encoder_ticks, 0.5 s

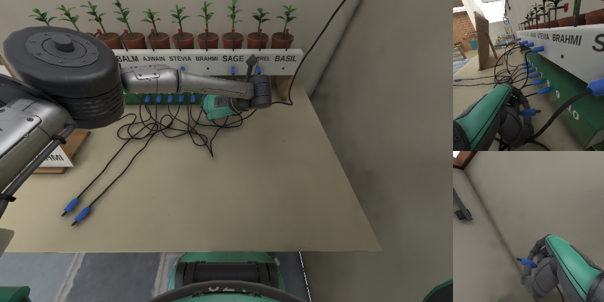R joints 160 31 -124 110 -123 104 -12, 587 -212 420, 91 -18 -38, -8 -96 26, 1, tips 18 34 106, 19 56 108, 6 45 62, -10 43 56, -22 42 51. L joints 105 0 -113 71 -118 105 -11, 607 44 28, 47 13 -87, 1 -99 -14, 1, tips 13 -35 106, 19 -56 108, 6 -45 62, -10 -43 55, -22 -42 51. Torso joints 175. Base. Head 0 43. Camera 173 0 406, 57 0 -82, 0 -100 0
3863,2396,635,3298,650,3232,1915,1,18,34,106,19,56,108,6,45,62,-10,43,56,-22,42,51,3245,2049,761,2860,708,3244,1926,1,13,-35,106,19,-56,108,6,-45,62,-10,-43,55,-22,-42,51,175,0,0,2048,2049,2537

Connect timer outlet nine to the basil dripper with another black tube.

3854,2406,648,3303,639,3242,1902,0,19,45,101,21,45,102,6,45,62,-11,44,55,-22,42,51,3241,2043,751,2855,701,3243,1920,0,19,-47,100,21,-45,102,6,-45,61,-11,-44,54,-22,-42,50,175,0,0,2048,2048,2536
